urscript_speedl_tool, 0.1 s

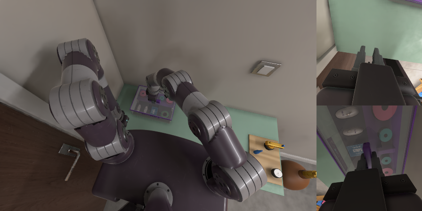R -24 837 444, 1 100 0, 26 0 97, 15. L -204 796 262, 0 100 0, 96 0 -26, 22. Base. Camera 1723, 0 90 44, 100 0 0

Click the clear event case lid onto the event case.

speedl(in_tool([-0.001, -0.003, 0.029, 0.00, 0.00, 0.00]), a=5) # right
rq_move(255) # right
speedl(in_tool([-0.003, 0.001, -0.001, 0.00, 0.00, 0.00]), a=5) # left
rq_move(194) # left
set_base([0.000, 0.000, 0.00])
